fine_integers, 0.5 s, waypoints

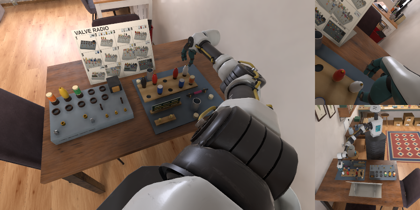R 398 -735 126, 0 0 -100, 91 -42 0, 42, tips 15 18 125, 24 75 125, 6 75 125, -10 40 66, -22 39 60. Base. Head -49 53. Camera 54 -63 698, 38 -45 -81, -75 -66 2
39794,-73515,12601,-26488,-16882,9,4172,1530,1836,12457,2416,7488,12533,614,7528,12546,-1034,3999,6639,-2153,3879,5954,0,0,0,-8519,9175

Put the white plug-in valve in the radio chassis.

39733,-73512,10108,-26483,-16875,1,2787,1533,2728,12307,2316,7138,12483,614,7178,12446,-1034,3999,6488,-2140,3928,5856,-10,-4,0,-8525,9164
